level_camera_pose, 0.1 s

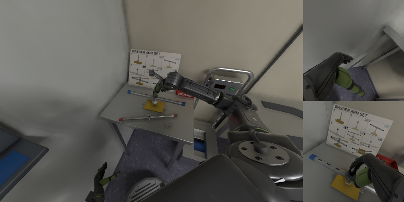R 26 431 500, -41 91 8, 22 1 98, 19, tips 16 29 124, 24 64 125, 6 63 125, -10 42 56, -22 42 51. L -244 729 138, 48 41 78, 88 -23 -42, 96, tips 15 12 123, 21 -106 124, 4 -106 125, -13 -107 122, -28 -104 102. Base. Head -24 45. Camera 1415, 0 71 70, 100 0 0
R507608375459591508522501598019t500500500i500500500m500500500r500500500l500500500 L439682284548541578588477458096t500500500i500500500m500500500r500500500l500500500 B500500500 E500500

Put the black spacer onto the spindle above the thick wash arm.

R507611375459591508522501598005t500502500i500499500m500499500r500501500
